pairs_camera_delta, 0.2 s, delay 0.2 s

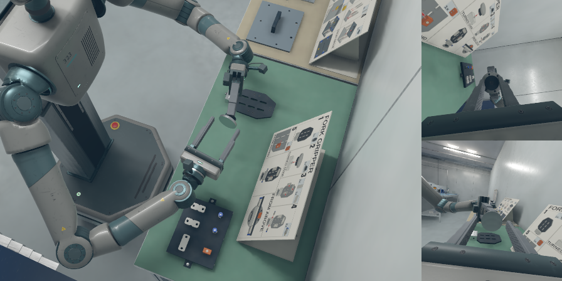R 43 -43 1377, 49 -79 36, 87 44 -22, 82. L 64 -78 1395, -17 89 -42, 0 -43 -90, 38. Base. Camera 1415, -1 -43 -90

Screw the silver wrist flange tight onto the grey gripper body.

R: position x=+7 y=-11 z=+5 rotation rx=+0.0 ry=+0.0 rz=+0.1 | L: position x=+0 y=+0 z=+0 rotation rx=+0.0 ry=-0.1 rz=+0.0 grip=-10 | base forward=+0 left=+0 turn_left=+0.0
